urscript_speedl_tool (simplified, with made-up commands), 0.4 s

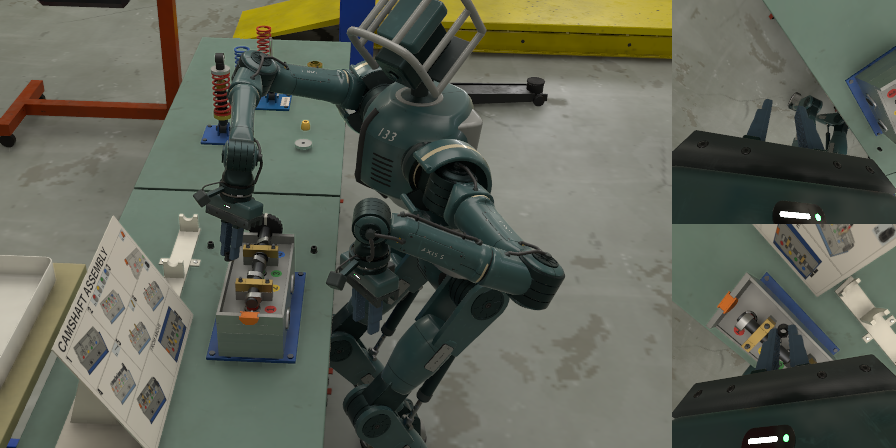R -196 1034 1467, -12 98 -17, -82 0 57, 14. L 73 987 1196, 0 100 0, -57 0 82, 33. Base. Camera 1229, 1 55 84, 100 -2 0

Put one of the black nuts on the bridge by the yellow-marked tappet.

right: speedl(in_tool([-0.008, -0.064, 0.058, 0.06, 0.00, -0.20]), a=5)
right: rq_move(255)
left: speedl(in_tool([0.000, 0.000, 0.000, 0.00, 0.00, 0.00]), a=5)
left: rq_move(179)
set_base([0.000, 0.000, 0.000])
